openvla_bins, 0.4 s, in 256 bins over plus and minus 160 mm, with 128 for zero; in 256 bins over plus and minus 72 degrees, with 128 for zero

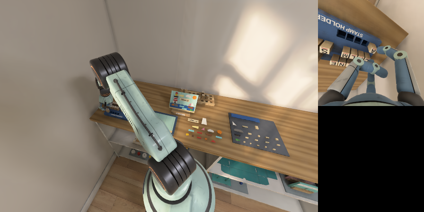R -393 11 898, -22 61 76, -93 -38 3, 36, tips 0 28 102, 21 12 147, -21 12 146. Base. Head -73 46. Camera 728, 0 -70 -72

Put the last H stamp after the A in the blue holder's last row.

181 91 128 126 144 143 63 128 128 128 128 128 128 128 128 128 128 128 128 128 128
